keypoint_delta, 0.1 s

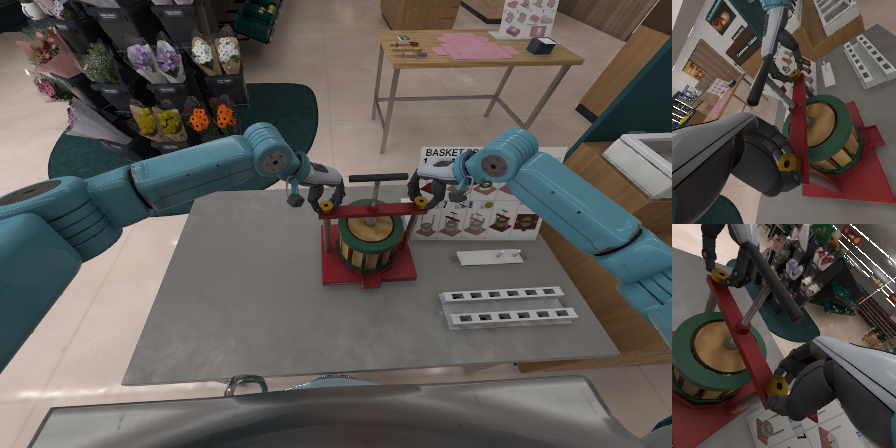R 213 449 412, 0 100 -1, -50 1 87, 24, tips 15 28 124, 25 68 125, 6 67 125. L -23 450 397, -1 100 0, -81 -1 -58, 24, tips 17 -27 124, 24 -65 125, 6 -67 125. Base. Head -3 53. Camera 696, 0 80 60, 100 0 0

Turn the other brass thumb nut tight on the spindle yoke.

R500501501481500509518500492t502509498i498492498m500495498 L499500502508500520494500482t497489497i499504499m501506498 B500500500
